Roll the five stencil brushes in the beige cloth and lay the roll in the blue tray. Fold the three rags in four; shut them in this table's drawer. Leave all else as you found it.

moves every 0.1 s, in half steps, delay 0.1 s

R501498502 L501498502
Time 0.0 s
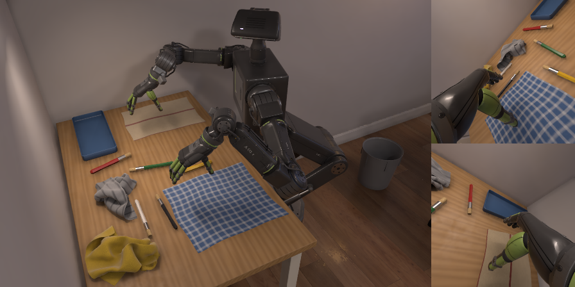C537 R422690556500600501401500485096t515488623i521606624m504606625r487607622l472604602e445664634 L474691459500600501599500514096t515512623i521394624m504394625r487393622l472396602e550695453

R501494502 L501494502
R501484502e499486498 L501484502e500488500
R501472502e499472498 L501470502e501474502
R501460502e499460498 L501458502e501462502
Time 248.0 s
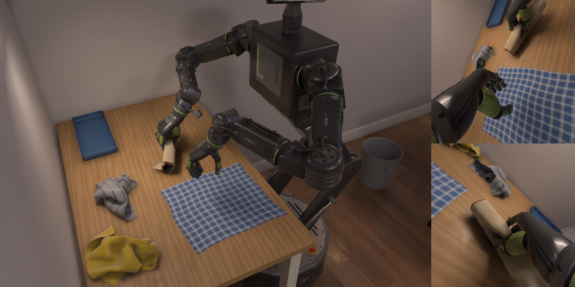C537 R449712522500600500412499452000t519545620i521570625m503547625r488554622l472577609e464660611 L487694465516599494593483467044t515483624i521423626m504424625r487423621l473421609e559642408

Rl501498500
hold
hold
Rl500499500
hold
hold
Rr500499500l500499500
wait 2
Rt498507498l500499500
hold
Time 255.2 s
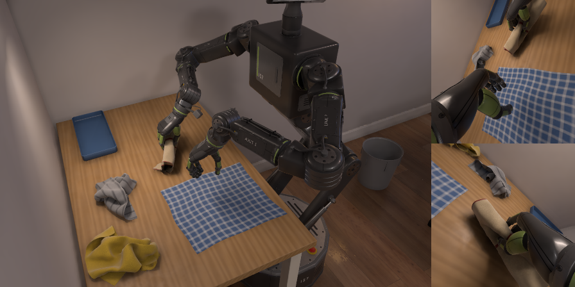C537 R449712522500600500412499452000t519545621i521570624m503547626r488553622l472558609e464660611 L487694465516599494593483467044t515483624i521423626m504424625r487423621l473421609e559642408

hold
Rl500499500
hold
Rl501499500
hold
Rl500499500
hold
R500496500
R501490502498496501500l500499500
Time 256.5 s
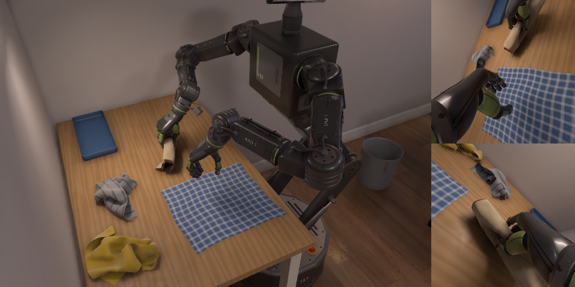C537 R449709522499600498416498446000t519545621i521570624m503547626r488553622l472555609e464657615 L487694465516599494593483467044t515483624i521423626m504424625r487423621l473421609e559642408

R495476510495482498500
R493476509496482500500
R493476509497482499500
R492478512497482499500
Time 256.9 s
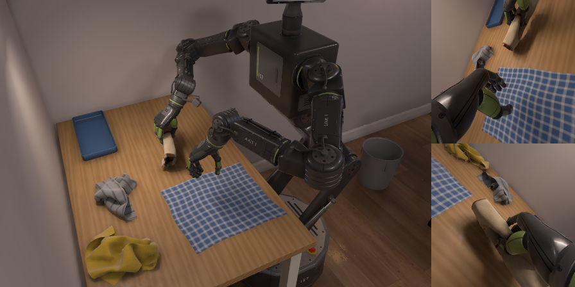C537 R447704524500600495424497435000t519545621i521570624m503547626r488553622l472554609e465652620 L487694465516599494593483467044t515483624i521423626m504424625r487423621l473421609e559642408

R487478516496484500500
R484478519495482498500
R484478519495482498500
R482478520496482500500
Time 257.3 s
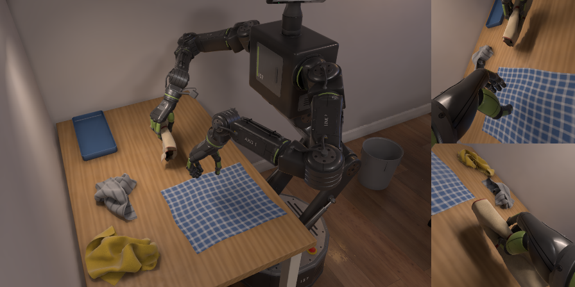C537 R445701527502600493432496427000t519545621i521569624m503547626r488553622l472554609e467649625 L487694465516599494593483467044t515483624i521423626m504424625r487423621l473421609e559642408

R484480519497484499500
R487484516497488499500e504474516
R491488510497492499500e502480510
Re501494504
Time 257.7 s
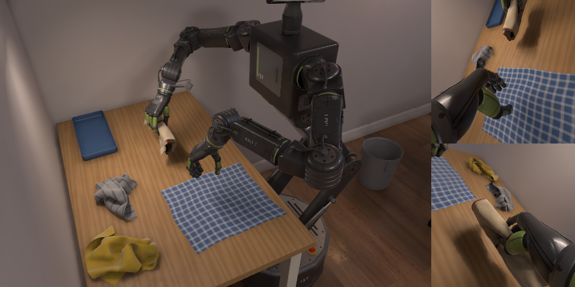C537 R441697530504599491441495420000t519545621i521569624m503547626r488553622l472554609e468644630 L487694465516599494593483467044t515483624i521423626m504424625r487423621l473421609e559642408

hold
R503498501
hold
hold
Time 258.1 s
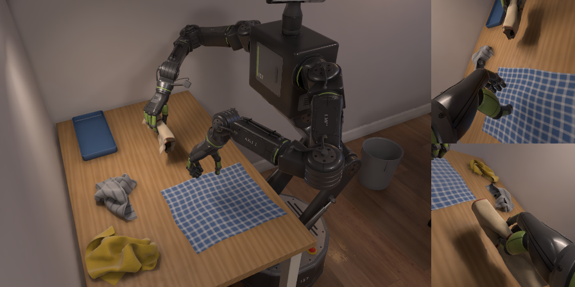C537 R440696531504599490442494419000t519545621i521569624m503547626r488553622l472554609e469643631 L487694465516599494593483467044t515483624i521423626m504424625r487423621l473421609e559642408

B506498500
B519493500
B532488500
B539485500
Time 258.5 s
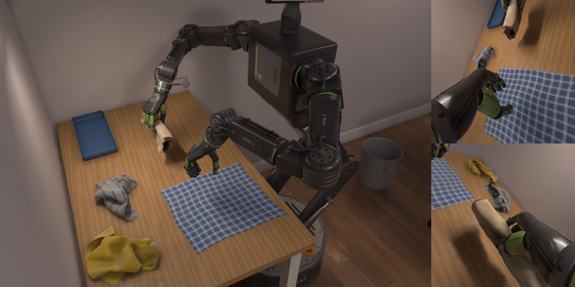C537 R434695530503599490442494419000t519545621i521569624m503547626r488553622l472554609e461643630 L481693464515599494593484467044t515483624i521423626m504424625r487423621l473421609e551642408

B540485500
B533488501
B520493501
hold
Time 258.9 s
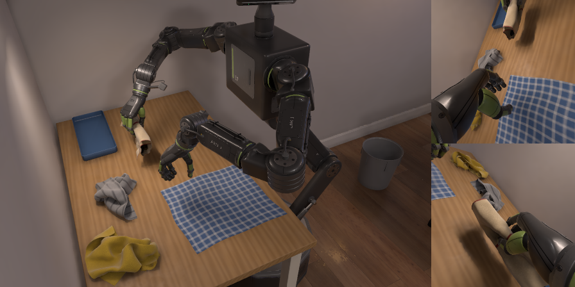C537 R417697529505599490442495419000t519545621i521569624m503547626r488553622l472554609e448643629 L463694463517598494593482467044t515483624i521423626m504424625r487423621l473421609e538642407

hold
R509494501501500502500
R497500499
hold
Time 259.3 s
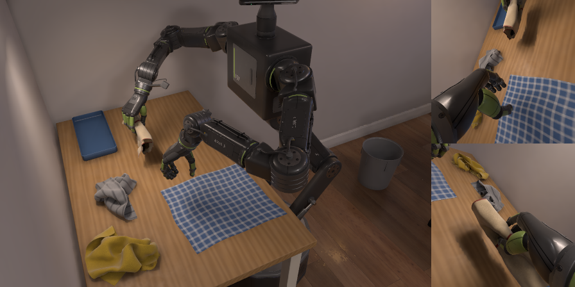C537 R420696529503599490442494419000t519545621i521569624m503547626r488553622l472554609e447643629 L466693463515599494593483467044t515483624i521423626m504424625r487423621l473421609e538642406

hold
hold
hold
hold
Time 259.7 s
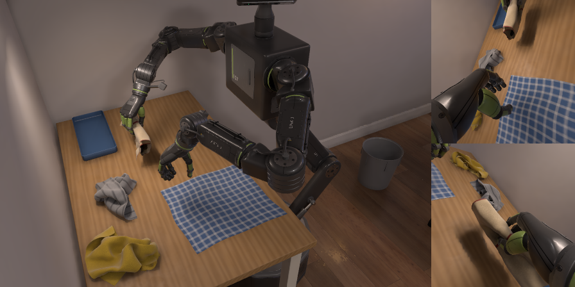C537 R418696529504599491442495419000t519545621i521569624m503547626r488553622l472554609e446643628 L464694463516599494593483467044t515483624i521423626m504424625r487423621l473421609e537642406

hold
hold
R491498506
R484496513
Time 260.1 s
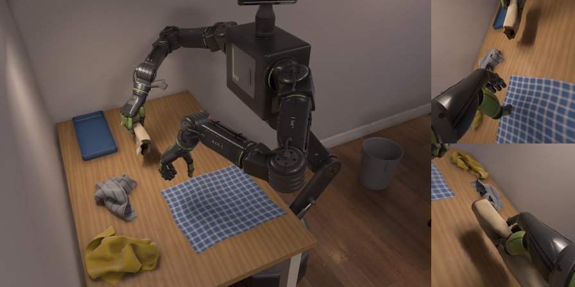C537 R418696529504599491442495419000t519545621i521569624m503547626r488553622l472554609e446643629 L465694463516599494593483467044t515483624i521423626m504424625r487423621l473421609e537642406

R475494518
R472496522
R466496524
R465496525
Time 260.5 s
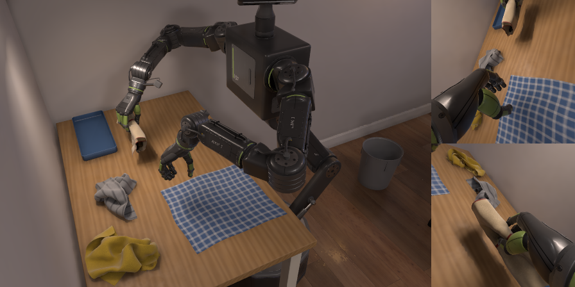C537 R412696533504599491442495419000t519545621i521569624m503547626r488553622l472554609e447642630 L465694463516599494593483467044t515483624i521423626m504424625r487423621l473421609e537642406

R461494526
R460494529
R457496532
R457496532
